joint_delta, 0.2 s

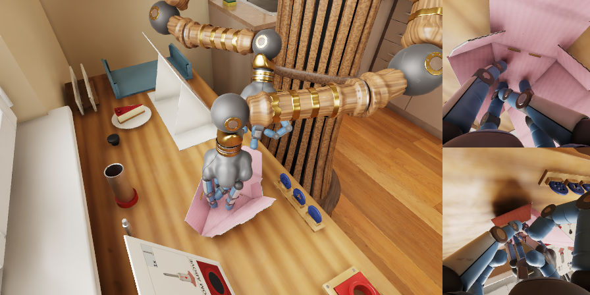R joints 61 45 -129 128 1 -82 61, 505 -50 100, 57 12 -81, 75 33 57, 14, tips 0 1 179, 35 0 132, 0 35 132, -34 0 133. L joints 13 44 -76 75 42 -86 19, 662 -71 29, 3 -5 -100, -79 61 -5, 0, tips 0 -28 160, 31 -6 189, -1 -37 190, -25 -4 188. Torso joints 547. Base. Camera 1064 135 646, -64 -34 -69, -44 90 -4

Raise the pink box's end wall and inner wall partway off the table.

R494489478499430476521501t500499499i500500500m500500500r500500500 L496500496495491502505500t500499499i502499501m500502500r492500502 B500500500
